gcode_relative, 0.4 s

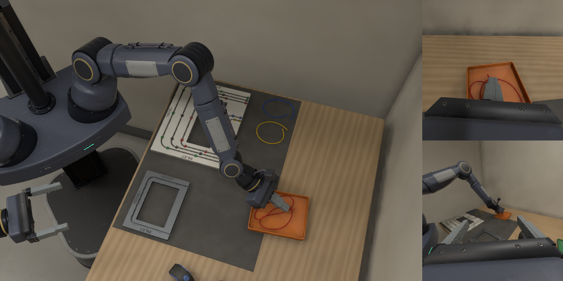R 415 -73 283, 23 97 -7, 97 -23 7, 110. L 659 470 44, 68 41 -61, 51 -86 0, 0. Camera 1001 59 1316, -45 24 -86, 53 84 -4

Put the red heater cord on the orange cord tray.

T2 G91 G1 X-1.0 Y12.4 Z-9.3
